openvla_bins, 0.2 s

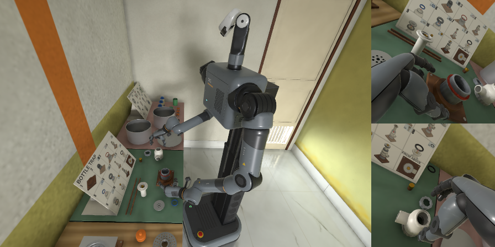R -202 149 1221, -7 85 52, -98 -16 13, 80, tips 16 -2 123, 28 95 125, 6 95 124, -13 40 67. L -112 371 1055, -29 -18 94, 94 -25 25, 57, tips 17 4 124, 28 -96 125, 6 -44 75, -13 -41 66. Base. Camera 930, 4 -84 -54

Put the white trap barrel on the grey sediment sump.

127 136 135 130 131 126 213 128 128 128 128 128 128 128 128 128 128 128 128 128 128 128 128 128 128 152 128 128 128 128 128 128 128 128 128 128 128 128 128 128 128
